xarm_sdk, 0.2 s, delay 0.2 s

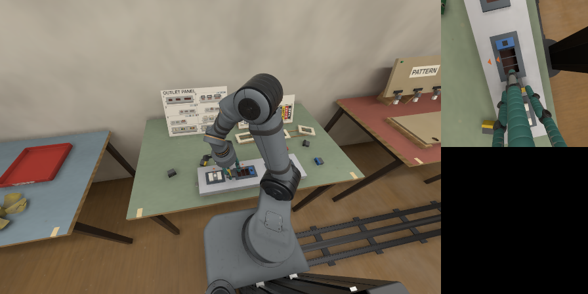R 379 32 83, 0 -28 -96, -86 -48 14, 53. Base. Camera 14 158 761, 62 -11 -78, -17 -99 0
arm.set_servo_cartesian([379.1, 32.2, 82.6, 171.9, -13.8, -58.8])
arm.set_gripper_position(354)
base.move(0.0, 0.0, 0.0)

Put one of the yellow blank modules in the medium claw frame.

arm.set_servo_cartesian([379.2, 5.9, 92.3, 170.1, -16.3, -58.3])
arm.set_gripper_position(336)
base.move(0.0, -0.2, 0.0)
